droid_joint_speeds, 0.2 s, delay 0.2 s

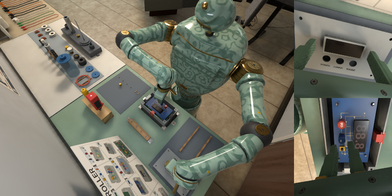R joints 114 15 -94 108 -111 103 -42, 413 -4 960, 0 0 -100, 97 22 0, 19. L joints 106 33 -101 60 129 -101 58, 641 287 903, 0 0 -100, 1 -100 0, 96. Torso joints 247. Base. Camera 739 198 1616, -36 -35 -86, -70 72 0

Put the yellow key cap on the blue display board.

[0.10, 0.78, -0.20, 0.29, -0.02, -0.01, -0.55, 0.72, 0.00, 0.01, 0.00, 0.01, 0.00, 0.00, 0.00, 0.13, 0.000, 0.000, 0.000, 0.00]
